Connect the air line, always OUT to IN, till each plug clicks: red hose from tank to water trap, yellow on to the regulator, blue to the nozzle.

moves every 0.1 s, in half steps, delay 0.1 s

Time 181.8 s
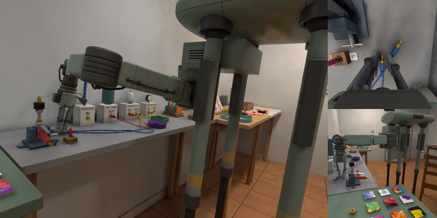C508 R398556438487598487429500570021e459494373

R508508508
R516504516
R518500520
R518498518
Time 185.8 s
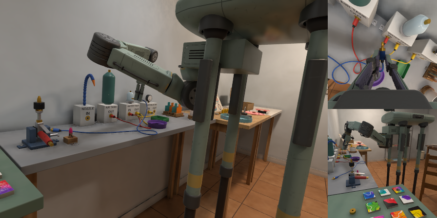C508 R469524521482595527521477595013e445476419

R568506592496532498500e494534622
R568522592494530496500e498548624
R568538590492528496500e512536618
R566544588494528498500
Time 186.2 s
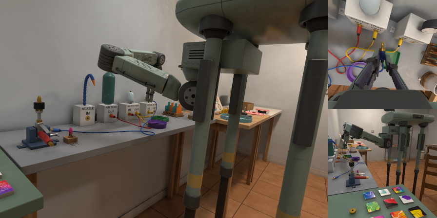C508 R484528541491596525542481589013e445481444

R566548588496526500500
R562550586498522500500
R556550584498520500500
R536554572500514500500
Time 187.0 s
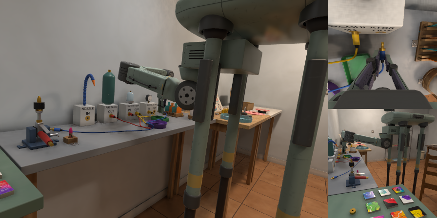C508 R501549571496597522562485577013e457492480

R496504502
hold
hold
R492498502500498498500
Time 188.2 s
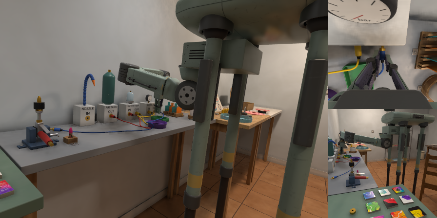C508 R495549574496597523561484578013e457493480

R476502518
R474502520504500504500
R468502526506500506500
R468502526508498506500
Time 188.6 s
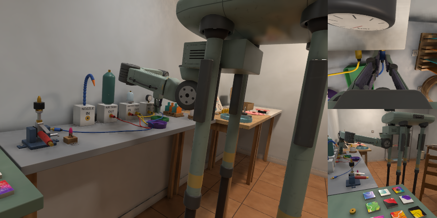C508 R494549575496598521561485578013e457494481

hold
hold
R474500522
R482500514506500504500
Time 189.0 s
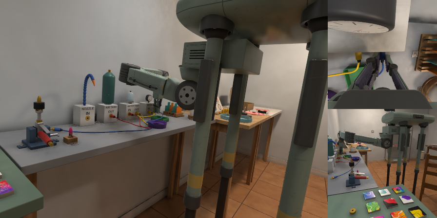C508 R494550576496598522561485578013e458494481

R490500508504500502500
R498500502504500500500
R502500498502500500500
hold
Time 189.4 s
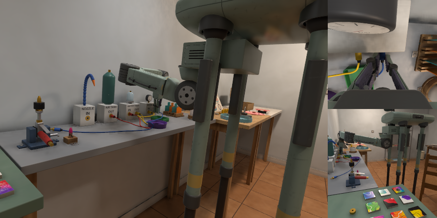C508 R494550576496597523561484578013e457494481

R502500498
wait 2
R496500504502500500500
R488500510502500502500
R480500516504500504500
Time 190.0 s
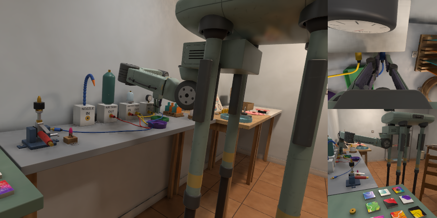C508 R494550576496597523561484578013e457494480

R474500522
R472500522506498506500
hold
R474500522
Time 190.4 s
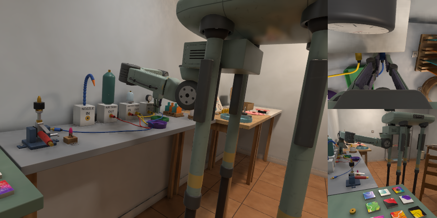C508 R494550576496598522561485578013e458494481

R476500520
R486500512506500502500
R494500504504500500500
R500500500
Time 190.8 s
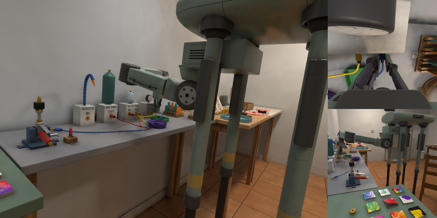C508 R493550576496597522561485578013e458494481

R504500496502500500500
R504500496500502498500
hold
hold
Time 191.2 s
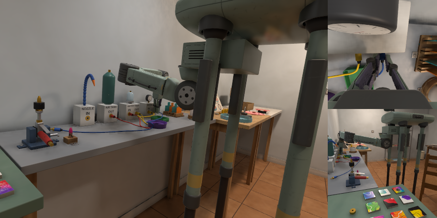C508 R493550576496597523561484578013e457494480

R502500498498500500516
R498500500
hold
hold
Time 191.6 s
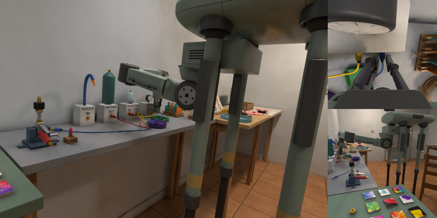C508 R494550576496597523561484578021e457494480

hold
hold
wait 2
R504480494
R508458482
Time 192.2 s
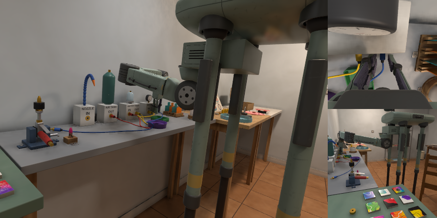C508 R493549576496597522561484578030e457494480

R508436460502496500500
R500426440502494500500
R474446422502492502500
R450472408502490504500e456486408
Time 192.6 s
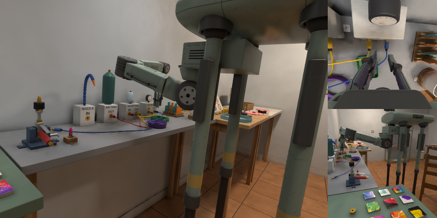C508 R494536566495597524559483579030e455487474

R436488402504488504500
R436492404506488504500
R436492404506486506500
R434494402506484508500
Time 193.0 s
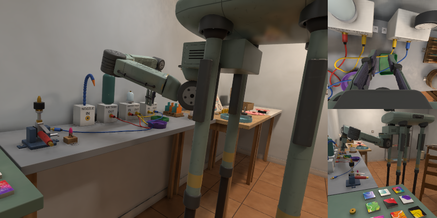C508 R481533545489595528552481583030e445484452

R432498400504484508500
R432500400502484508500
R434500402500482506500
R436500402498482504500
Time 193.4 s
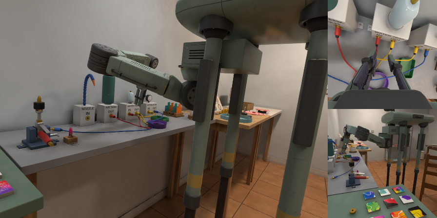C508 R466532523480593530543481588030e442484426

R434502402496482502500e514514398
R434502402494482502500e518518402
R434502400494482502500
R436500402496482502500
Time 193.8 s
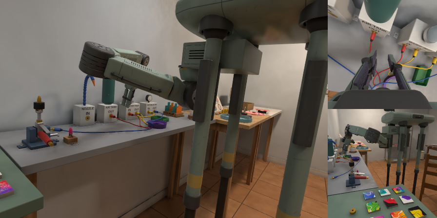C508 R452532502475594524531484594030e445487403

R436500402496482502500
R434500402494482500500
R436502404492482498500
R434504402490482496500
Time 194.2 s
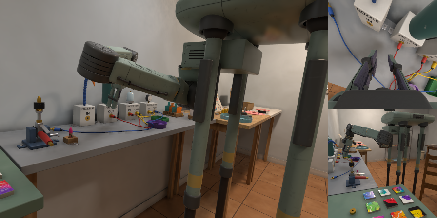C508 R438532481472594518518487597030e453490383

R434514404488484492500
R430524412488484490500
R418530426490486490500
R408530444490488492500
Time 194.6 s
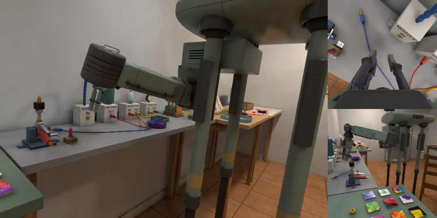C508 R423536461476597508506494600030e461493371

R400532458492488494500
R396532466494490494500
R410530472496492496500
R426530476496494500500
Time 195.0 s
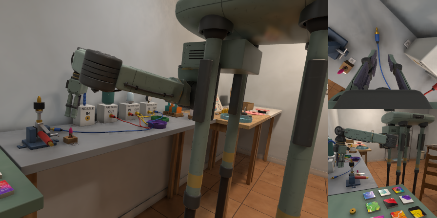C508 R402543451482598501498498600030e458496373

R452528484
R474522492
R490512498
hold
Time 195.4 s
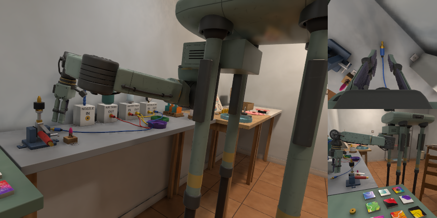C508 R392548448482598500496500600030e456498375

hold
hold
R500506502500498500500
R498514502
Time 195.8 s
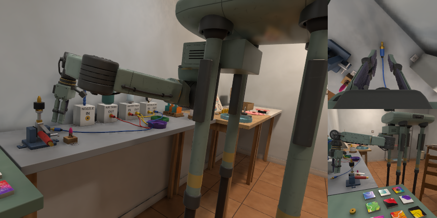C508 R392548448482598500495500600030e456498375

R498526502
R500534502
R500532502
R500528500
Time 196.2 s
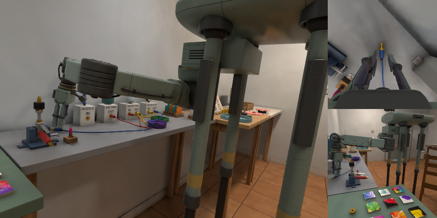C508 R392554448482598499495500600030e456501375

R500518500e500516498
R500512500
hold
hold
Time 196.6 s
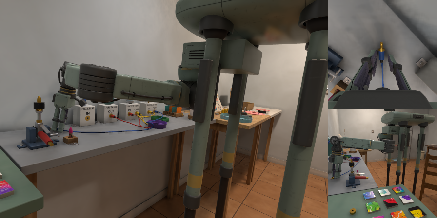C508 R392558448482598499495500600030e456504375

R500500500500500500470
hold
hold
hold
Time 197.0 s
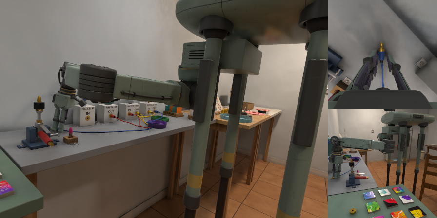C508 R392558448482598499495500600021e455504375

hold
hold
hold
hold
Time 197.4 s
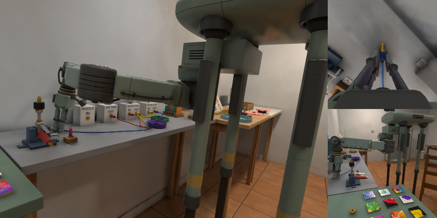C508 R392558448482598499495500600014e455504375

hold
hold
hold
hold
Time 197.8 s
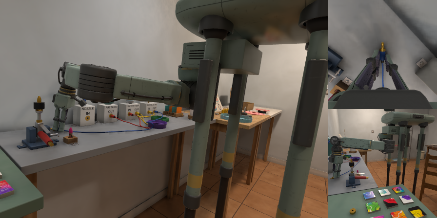C508 R392558448482598499495500600014e455504375

R504482500
R508460500498502502500
R522436502498510510500
R536424506496520516500
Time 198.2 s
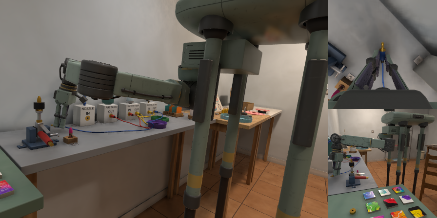C508 R393552448480598499496500600014e456502375

R552426514498528520500
R562442522498534518500
R572462528496538512500
R578480532492540504500
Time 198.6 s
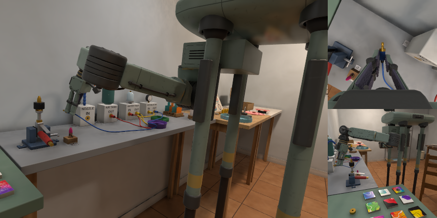C508 R405538452467594503518503598014e462494369

R580492538486540502500e496488508
R576502544480538500500
R562512544470530500500
R546520542460524502500
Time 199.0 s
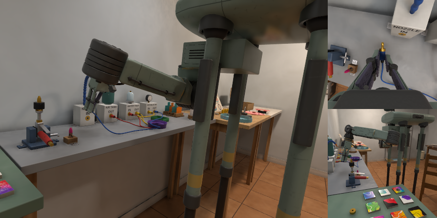C508 R422536460465594501545516588014e462490370

R528530544456518506500
R514538544458514508500
R492546540472510506500
R472546530488506502500
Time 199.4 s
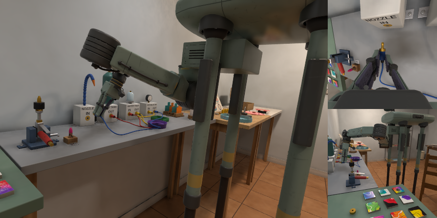C508 R427544470460589477554543572014e451480392

R470538518
R480522508
R490510502
hold
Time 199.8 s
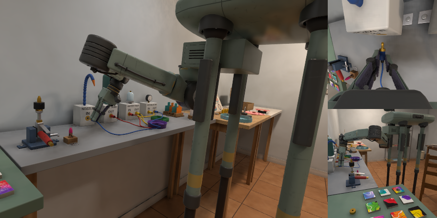C508 R422551473459588475556546570014e447483399

hold
hold
R490498506
R480498512
R480500516500500502500
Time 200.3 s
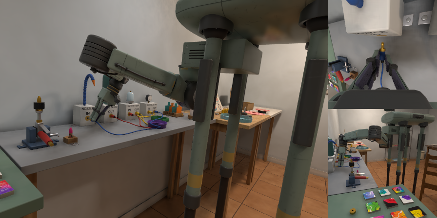C508 R421550474459588475555545570014e447483399

R482500514
R484498512
R482500514502502502500
R480502516
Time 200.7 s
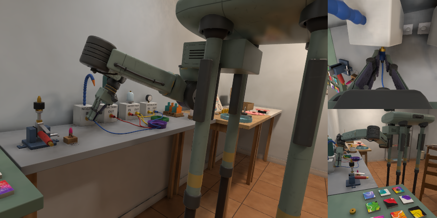C508 R417550476459588475555546570014e446483402

R478502518504502502500
R474502520506502504500
R470502524506504506500e494514510
R472502524e496510506
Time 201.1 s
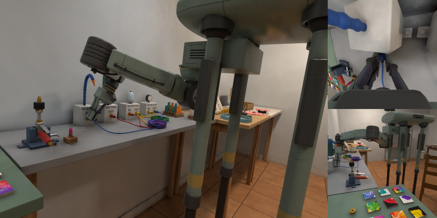C508 R416550478460588475555545570014e446483404

R474500520
hold
R480500516
R488500510504504506500
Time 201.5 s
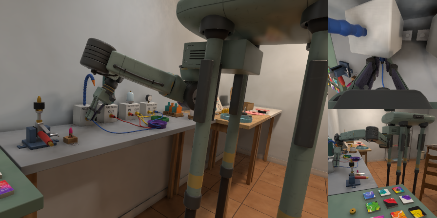C508 R415550478460588474555545570014e445484405

R498500504504502504500
R504500498502502502500
R508500494
R508500494500500500500
